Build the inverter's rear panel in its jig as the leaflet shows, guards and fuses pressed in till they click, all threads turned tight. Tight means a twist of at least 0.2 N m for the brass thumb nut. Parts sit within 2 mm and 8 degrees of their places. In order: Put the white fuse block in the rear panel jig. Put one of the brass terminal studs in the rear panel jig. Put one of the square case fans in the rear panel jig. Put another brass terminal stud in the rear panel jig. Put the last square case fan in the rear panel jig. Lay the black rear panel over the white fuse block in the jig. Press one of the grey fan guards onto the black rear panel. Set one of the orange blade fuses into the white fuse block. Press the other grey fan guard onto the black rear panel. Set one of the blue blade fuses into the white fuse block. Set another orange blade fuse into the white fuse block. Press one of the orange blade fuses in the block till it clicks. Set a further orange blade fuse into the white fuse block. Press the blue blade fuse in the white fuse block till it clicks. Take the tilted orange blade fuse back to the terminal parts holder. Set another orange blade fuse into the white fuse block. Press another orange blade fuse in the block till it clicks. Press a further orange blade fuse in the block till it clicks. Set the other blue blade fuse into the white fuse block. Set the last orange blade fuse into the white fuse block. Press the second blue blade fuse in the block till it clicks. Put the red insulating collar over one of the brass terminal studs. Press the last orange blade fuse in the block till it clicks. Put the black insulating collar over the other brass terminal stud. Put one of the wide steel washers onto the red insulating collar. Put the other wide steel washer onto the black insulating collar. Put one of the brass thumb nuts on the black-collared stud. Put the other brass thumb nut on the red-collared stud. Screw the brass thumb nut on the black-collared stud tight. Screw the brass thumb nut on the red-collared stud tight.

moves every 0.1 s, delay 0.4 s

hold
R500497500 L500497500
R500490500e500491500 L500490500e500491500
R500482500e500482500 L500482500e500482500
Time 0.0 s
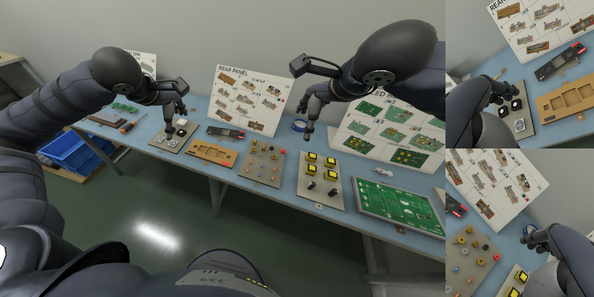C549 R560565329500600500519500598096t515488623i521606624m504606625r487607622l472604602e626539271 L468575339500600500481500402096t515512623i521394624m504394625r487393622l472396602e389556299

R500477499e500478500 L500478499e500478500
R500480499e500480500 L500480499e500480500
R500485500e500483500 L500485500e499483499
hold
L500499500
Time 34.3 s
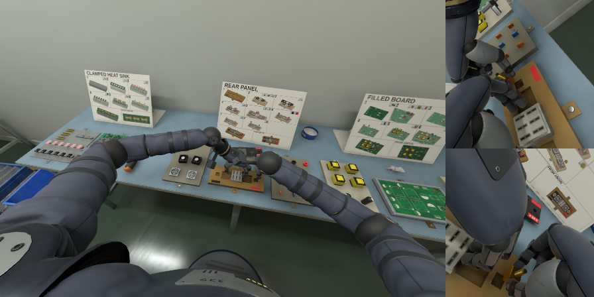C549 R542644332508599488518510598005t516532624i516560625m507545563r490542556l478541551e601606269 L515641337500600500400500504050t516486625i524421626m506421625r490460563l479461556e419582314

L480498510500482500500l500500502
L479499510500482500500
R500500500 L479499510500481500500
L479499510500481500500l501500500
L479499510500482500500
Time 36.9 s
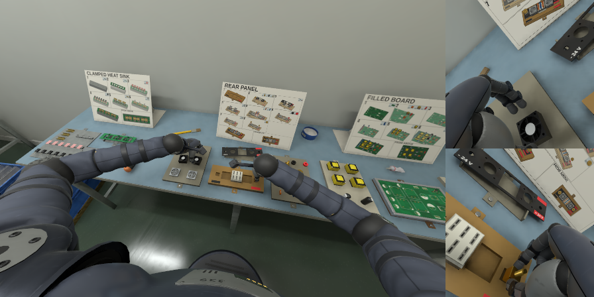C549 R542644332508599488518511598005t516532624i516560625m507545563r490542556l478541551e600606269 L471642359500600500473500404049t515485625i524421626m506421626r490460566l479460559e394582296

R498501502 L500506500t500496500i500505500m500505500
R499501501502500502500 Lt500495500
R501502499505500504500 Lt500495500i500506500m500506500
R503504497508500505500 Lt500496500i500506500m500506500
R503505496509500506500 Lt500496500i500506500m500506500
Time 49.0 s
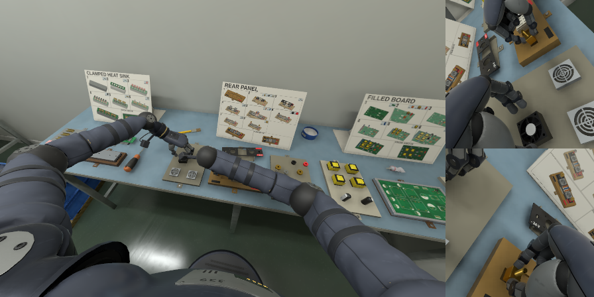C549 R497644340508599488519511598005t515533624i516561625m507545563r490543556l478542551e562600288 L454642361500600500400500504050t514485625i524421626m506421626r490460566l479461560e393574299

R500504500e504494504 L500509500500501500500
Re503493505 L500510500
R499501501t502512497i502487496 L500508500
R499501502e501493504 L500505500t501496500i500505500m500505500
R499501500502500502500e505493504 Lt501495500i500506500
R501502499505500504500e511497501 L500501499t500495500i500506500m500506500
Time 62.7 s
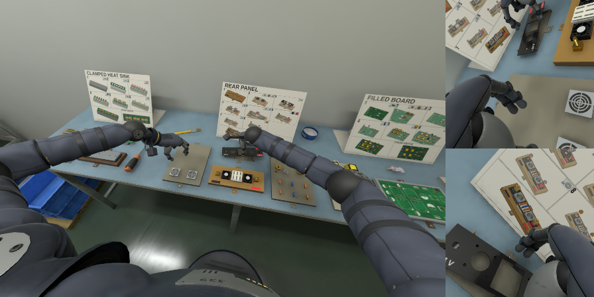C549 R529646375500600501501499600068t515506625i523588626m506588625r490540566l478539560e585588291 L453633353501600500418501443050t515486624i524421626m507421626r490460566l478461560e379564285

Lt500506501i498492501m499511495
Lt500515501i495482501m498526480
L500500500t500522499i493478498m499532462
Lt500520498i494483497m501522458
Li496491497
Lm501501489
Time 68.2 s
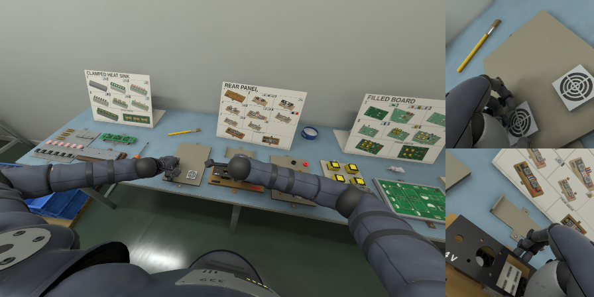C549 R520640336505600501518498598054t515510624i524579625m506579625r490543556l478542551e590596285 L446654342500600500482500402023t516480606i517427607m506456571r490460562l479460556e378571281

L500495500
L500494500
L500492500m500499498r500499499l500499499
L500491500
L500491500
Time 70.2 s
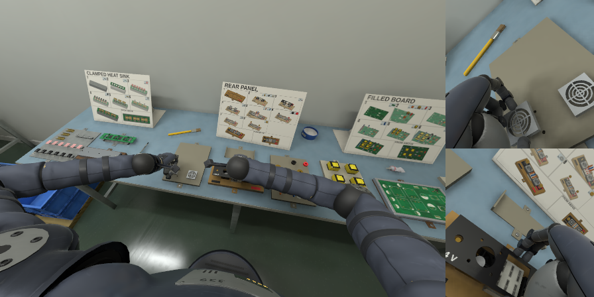C549 R520642336506600500519499598054t515510624i524579625m506579625r490543556l478542551e589596285 L446648342500600500482500402024t516480606i517427607m506455564r490458557l478459552e377569280

R500500498
R499501499
R498501500
R499501501
R501501501
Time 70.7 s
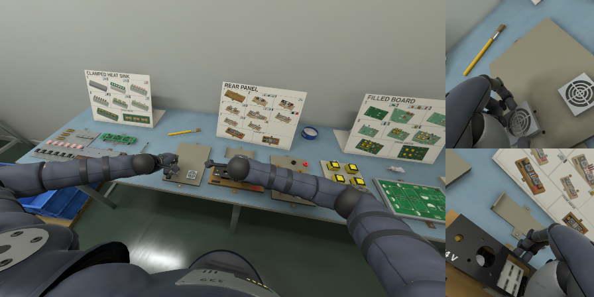C549 R520642336506600500519499598054t515510624i524579625m506579625r490543556l478542551e589596285 L446648342500600500482500402024t516480606i517427607m506455564r490458557l478459552e377569280

hold
Rt502509500i499496500
hold
hold
hold
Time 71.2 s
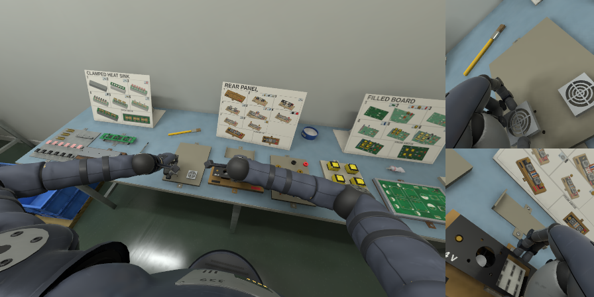C549 R520643336506600500519499598054t515510624i524579625m506579625r490543556l478542551e589597284 L446648342500600500482500402024t516480606i517427607m506455564r490458557l478459552e377569280

hold
R500503500500499499500
R500505500
R500506500
R500506500500500499500t500509500i500495500
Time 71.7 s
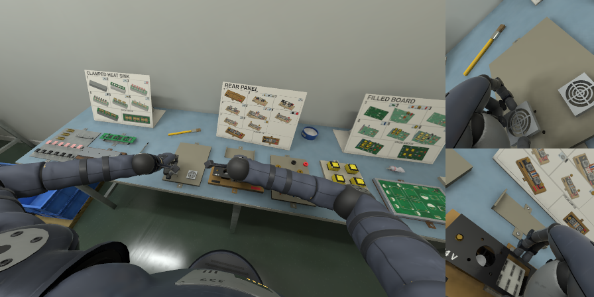C549 R520643336506600500519499598054t516510624i524579625m506579625r490543556l478542551e589597284 L446648342500600500482500402024t516480606i517427607m506455564r490458557l478459552e377569280

R499505500
hold
hold
R501501500
hold
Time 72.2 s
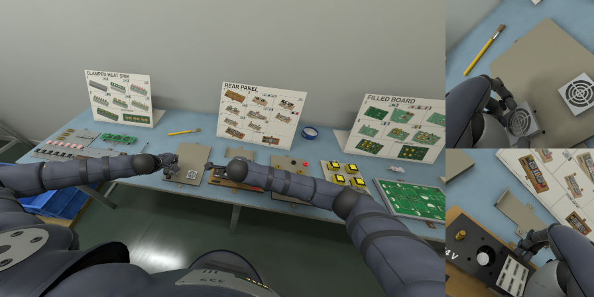C549 R520645336508600500518499598054t516510625i524579626m506579625r490543556l478542551e588597284 L446648342500600500482500402024t516480606i517427607m506455564r490458557l478459552e377569280

hold
R501500499
R500501498
hold
R499500500
hold
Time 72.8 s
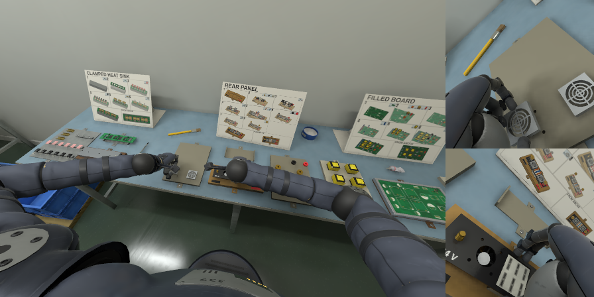C549 R520646336507600500518499598054t515510625i524579626m506579625r490543556l478542551e589598284 L446648342500600500482500402024t516480606i517427607m506455564r490458557l478459552e377569280

R500500501
hold
hold
hold
R500500500
R500502500t500507499i500497499m500497499
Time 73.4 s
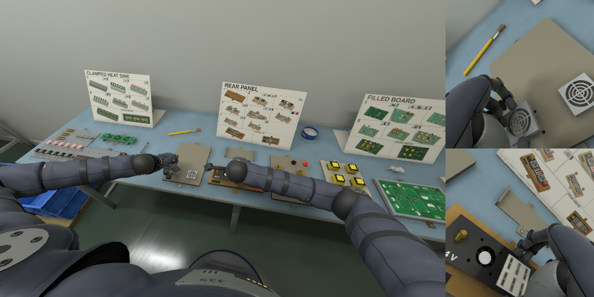C549 R520646336508600500518499598054t515510625i524579626m506579625r490543556l478542551e588598284 L446648342500600500482500402024t516480606i517427607m506455564r490458557l478459552e377569280

Rt500502500i500499500m500499500
Rt500499500i500501500m500501500
Rt500498500i500502500m500502500
Rt500497500i500503500m500503500
Rt500496500i500504500m500504500
Rt500496500i500507500m500507500r500498503l501498502
Rt500499500r500497504l500499502
Rr500498507l501498505
Rl500500504
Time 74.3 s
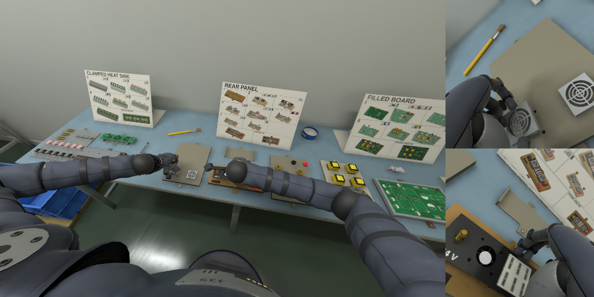C549 R520647336508600500518499598061t515506625i524583626m506583625r490543556l478542551e588598284 L446648342500600500482500402024t516480606i517427607m506455564r490458557l478459552e377569280

R500498500r500499503l500499502 L502499500
R501490500r500500502l500500502 L510494499
R504482499500499500500r500500502e508490504 L520489497
R517481498500494501500 L533488496
R532483496500490501500l501500502 L544489495e520515526
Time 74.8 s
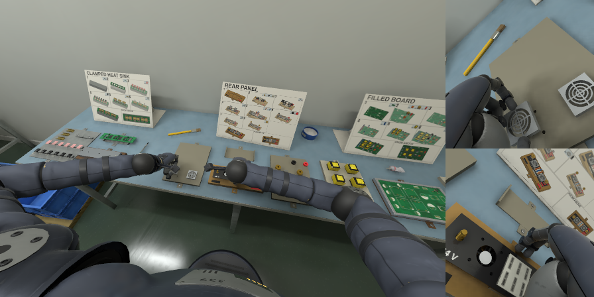C549 R520646336508600500518499598068t515505625i524588626m506588625r490540563l478540556e588598284 L446648342500600500482500402024t516480606i517427607m506455564r490458557l478459552e377569280

R544486495500486502500r500500501 L551490494e527518531
R551488494500484502500 L554492494500500501500e533521533
R553490493499483502500 L554494494
R553491493499482502500 L553495494
R553492494499482502500 L553495494
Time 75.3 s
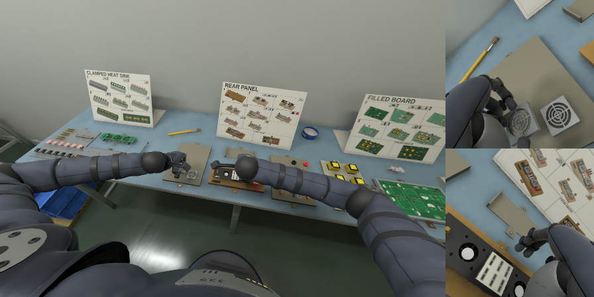C549 R529638335507600501508499600068t515505625i524588626m506588625r490540565l479539559e604591280 L462643341500600500482500402023t516480606i517427607m506455564r490458557l478459552e386575290

R554494494499483501500 L553497494e547518526
R554495494499483501500 L554498493e550515524
R553496493499483502500 L554499494e552514520
R551497494499483502500 L553500494e553513516
R547498495499484501500 L552502494e552511512
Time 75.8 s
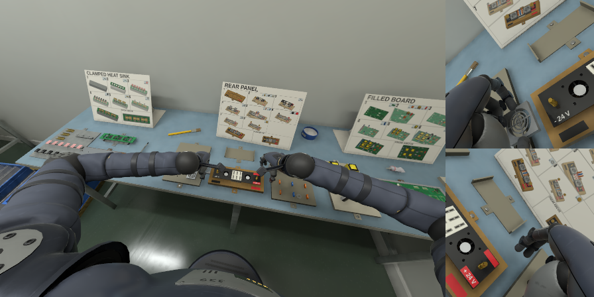C549 R557633332503600501475500597068t515505625i524588626m506588625r490540566l479539559e629578258 L491640338500600500483500402023t516480606i517427607m506455564r490458557l478459552e408587306

R536501496500488501500 L550505494e550510507
R525503497500492501500 L545507495e545509503
R513502498499495500500 L532511496
L518514497
R499500500500500500500 L506509499
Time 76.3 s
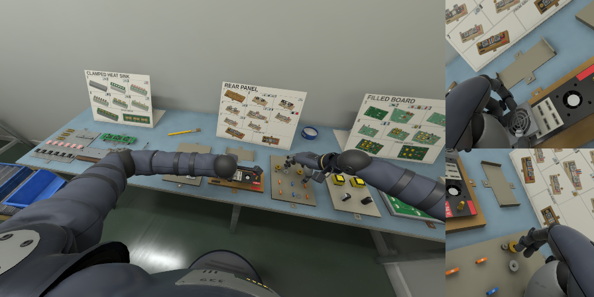C549 R583632329501600501448500585068t515505625i524588626m506588625r490540566l479539559e639566242 L519641334500600500483500402023t516480606i517427607m506455564r490458557l478459552e436593314

L501503500
hold
R500500500
hold
hold
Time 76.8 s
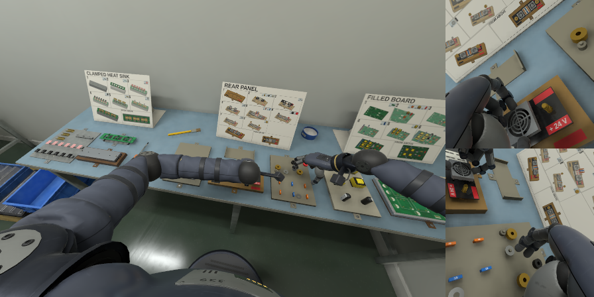C549 R588633328500600500443500582068t515505625i524588626m506588625r490540566l479539559e639566240 L531646333499600500483500402023t516480606i517427607m506455564r490458557l478459552e446596313

hold
Rt500499500i499501500m500499500
Rt500496500i498505500m499489498
Rt500490500i495512500m498467481
Rt500485499i494512499m499460463
Rt500487498i494511498m501472458
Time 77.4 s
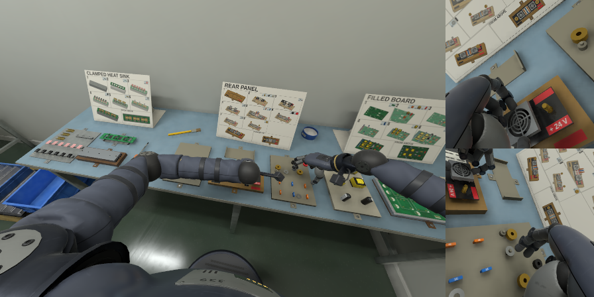C549 R588633328500600500443500583068t515505625i524589626m506588625r490540566l479539559e639566241 L531646333500600500483500402023t516480606i517427607m506455564r490458557l478459552e446596313

Ri496506498m501488473
hold
Rt500499500m500499494
hold
hold
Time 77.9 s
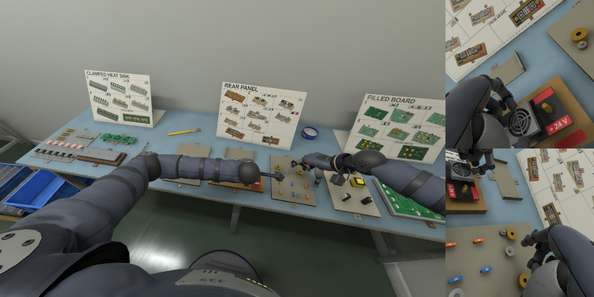C549 R588633328500600500443500582071t515488623i516605624m506544579r490540566l479539559e639566241 L531646333500600500483500402023t516480606i517427607m506455564r490458557l478459552e446596313

hold
R501499498500503500500t500508502i500492501 L500501500
R501499495500506500500t500512501i500488500 L500503500
R502501494500507500500t500511501 L500504500
R501502494500507500500t500509498i500496497 L500503500
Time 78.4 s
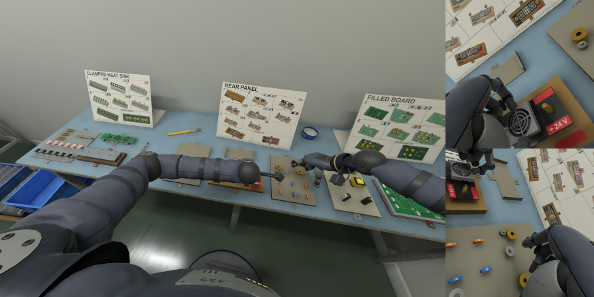C549 R588633328500600500443500582070t515488623i515603625m506544575r490540566l479539559e639566241 L531646333500600500483500402023t516480606i517427607m506455564r490458557l478459552e446596313

R501503495500507500500t500509493i500492487 L500503500
R501502495500507500500t500512486i500488482 L500503500
R502502495500507500500t501511484i501490485 L500503500
R502503494500508500500t501512489i501491494 L500503500
R502504494500508500500t501512494i501490499
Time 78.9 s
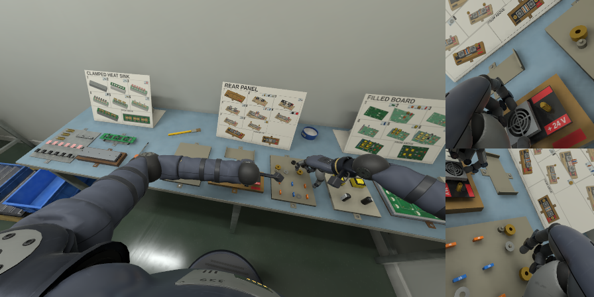C549 R589633325500600500454500589045t515505622i515586622m506544575r490540566l479539559e640566238 L531647333500600500483500402023t516480606i517427607m506455564r490458557l478459552e446597312

R501503494500507500500t501510498i501495500
R501503495500507500500t500502500i500495500
R502504495500507499500t500499500i500497500
R502504494500507499500t500499500
R502504495500507500500t500503500i500499500
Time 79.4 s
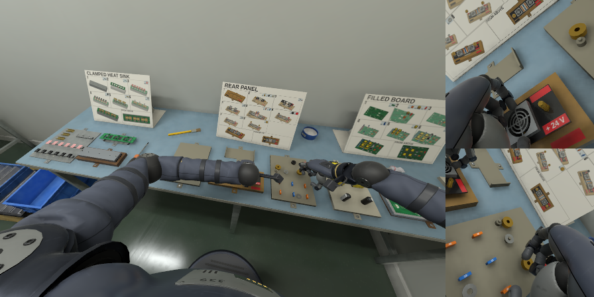C549 R590635322500600500468499595017t517524606i517570608m506544575r490540566l479539559e640566234 L531648333500600500483500402023t516479606i517427607m506455564r490458557l478459552e446597312

R501504495500507500500t500500499i500498500
R501504495500508500500t500502499i501496499m501500498r500500498l500500499
R502504494499508500500t500501500i500499500m501500500r499500500l500499500
R502504494500507500500t500503500i500498499m500500499r500500499l500500499
R501505495500507500500t500501500i499502500m500500501r500500501l500500501
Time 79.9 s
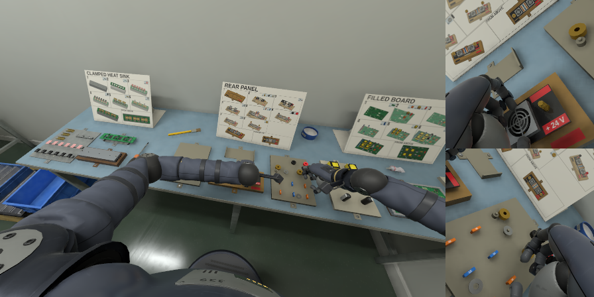C549 R591637319500600501481499598015t517525606i517567608m506543574r490540566l479539559e641567232 L531648333500600500483500402023t516479606i517427607m506455564r490458557l478459552e446597312

R501505495500507500500i500502500
R501505495500507500500
R502505494500507500500
R502506495500507500500
R502506495500508500500e500500501
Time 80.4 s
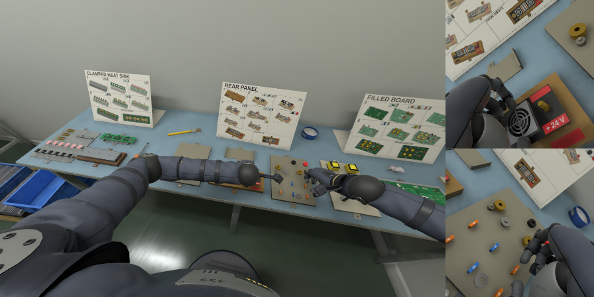C549 R592639317500600500493500600013t517527606i517566607m506543574r490540566l479539560e641568231 L531648333500600500483500402023t516479606i517427607m506455564r490458557l478459552e446597312

R501507495500508500500
R502508495500507500500
R501511495500506500500
R501513496500505500500
R501509497
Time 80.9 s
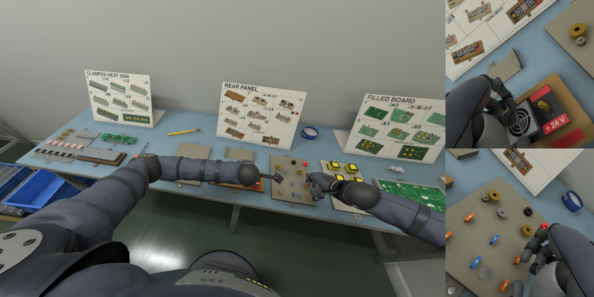C549 R593642314500600501507499600014t517527606i517567608m506543574r490540566l479539560e640568230 L531648333500600500483500402023t516479606i517427607m506455564r490458557l478459552e446597312

hold
hold
hold
R499499500500501500500 L500501500t499492499i501509498m500500501r500500501
L500502500t500486496i502515495l501500501
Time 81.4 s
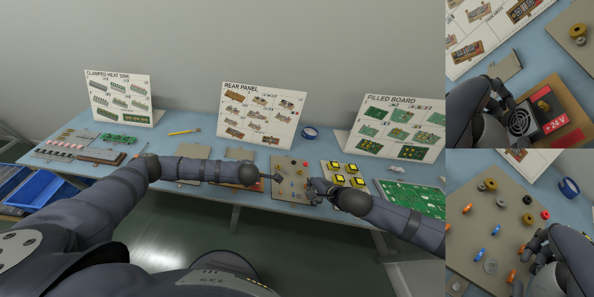C549 R593647312500600500514500599014t517527606i517567608m506543574r490540566l479539560e640570230 L531648333500600500483500402023t516479606i517427607m506455564r490458557l478459552e446597312

L499505500t501481494i503519492
R500500501 L499509500m500500499r500499499l500500499
L499512500t502480494i504520492
L499514500
L499514500m500500499
hold
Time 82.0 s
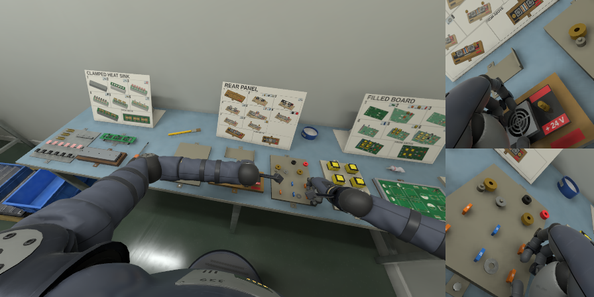C549 R593647312500600501515499599014t517527606i517567608m506543574r490540566l479539560e640571231 L531649334500600501483501402023t516479606i517427607m506455564r490458557l479459552e446598312

L500510500
L500506500
L500502500
L500500500e500496502
L500500499
L500500499
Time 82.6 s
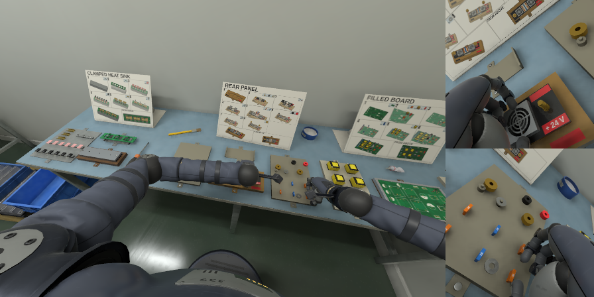C549 R593647312500600501515499599014t517527606i517567608m506543574r490540566l479539560e640571231 L531649334500600501483501401023t516479606i518427607m506455563r490457556l478459551e446598312

hold
hold
R500504499500499500500 Lt501485495i501515494
R500507499500498500500 Lt500495499i500506499
R500510500 Lt500501500i500499500
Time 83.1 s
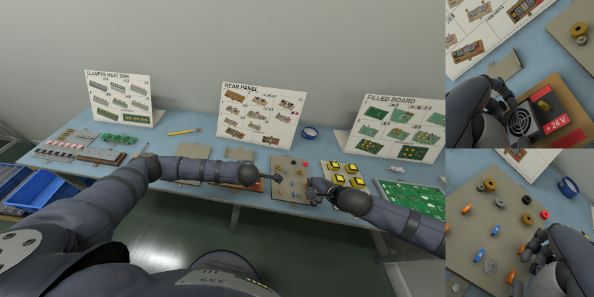C549 R593647312500600500515500599014t517527606i517567608m506543574r490540566l479539560e640571230 L531649333500600500483500401023t516479607i518427608m506455563r490457556l478459551e446597312

R500510500 Lt500502500i501498500
R500508500 Lt499504500i500497500
R500505500t501504500i500496500 L500499500t499504501i500497500
Ri501495500 L499492500t500503500i500497500
R500501500 L496485501i500497500m500500501
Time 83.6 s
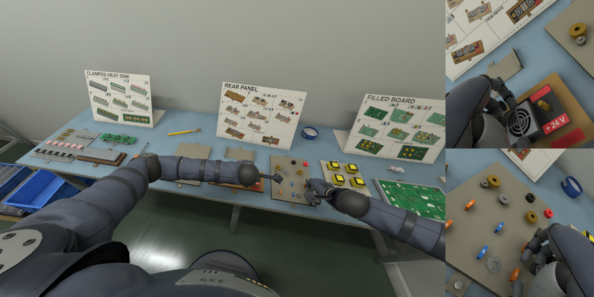C549 R593651312500600500513500599014t517527606i517567608m506543574r490540566l479539560e640572231 L531649333500600500483500402026t516481607i518425608m506455563r490457556l478459551e446597312

Rt500502500i500495500 L484486502i499499500m500501505r500502504l501502503
Ri500495500 L470492503m500500506r500501504l501502505
Rt500502500i500495500 L458497504i499500500m500500506r500503505l500501504e458492498
Rt500500499i500499499m500500499l500500499 L452499504i499500500m500500506r500501506l500500502e452490495
Rt501502499i501498498m500500497r500500497l500500497 L449500505m500501505l500500502e449489490
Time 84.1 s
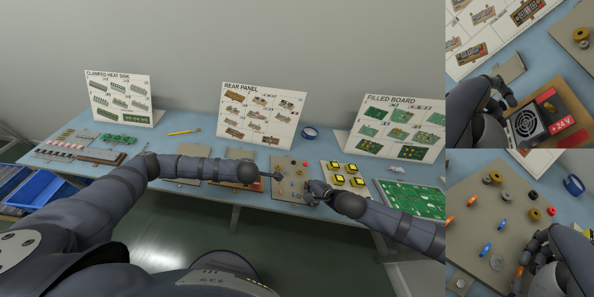C549 R593652312500600500513500599007t518531606i518562608m507543574r490540566l479539560e639573231 L528644333500600500482500402030t516484607i518422608m506456564r490458557l478459552e442596313

Rl501500497 L449501504e449489486
Rt500504499i500496499m500500497r500500497 L450502504l501500502e451488483
Rm500500497r500500497l501501498 L450503504m500500501r500500501e453485481
R500498500i501495498m500500497l500500498 L449504505l500500502e454482478
R500496500m500500497r500500497l500500498 L450505505e457481476
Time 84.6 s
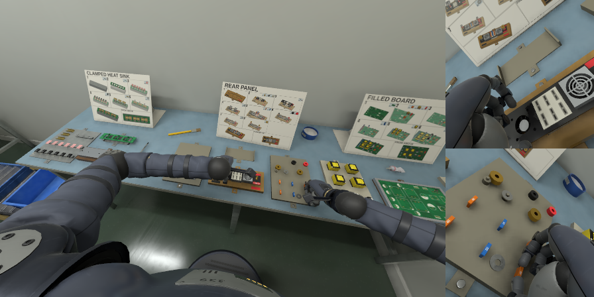C549 R593652312500600500513500599006t518531606i519560608m507543572r490540564l479539557e639573231 L503643336500600500482500402030t516484607i516422608m506457573r490460565l478461557e418591309

R500493500m500500497r500500497l500500498 L453506504l500500501
R500491500 L458507503
R500489500m500501498r500501498l500501498 L468508503500501500500
R500490500 L478508502
L489506501
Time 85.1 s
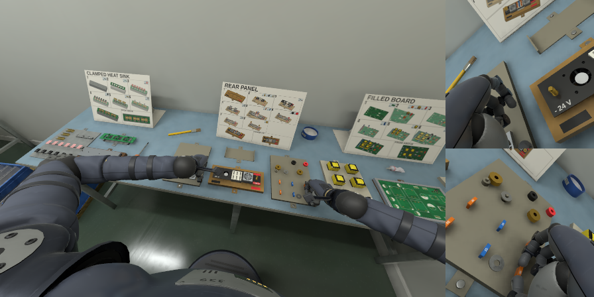C549 R593651312500600500513500599005t518532607i518560608m507544567r490540560l479540554e640572231 L477646338500600500482500402030t516484607i516422608m506457574r490460566l478461559e394582297

R500498500m500500499r500502499
hold
hold
L500503500
L500507500
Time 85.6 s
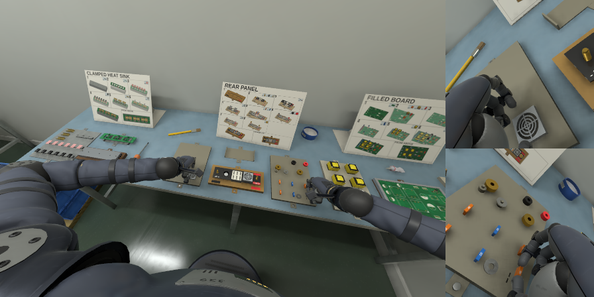C549 R593647312500600500513500599006t518532607i519560608m507544565r490542557l478541552e640570230 L467649339500600500482500402030t516484607i516422608m506457574r490460566l478461559e387578291

L500509500
L500509500
L500508500
L500506500
hold
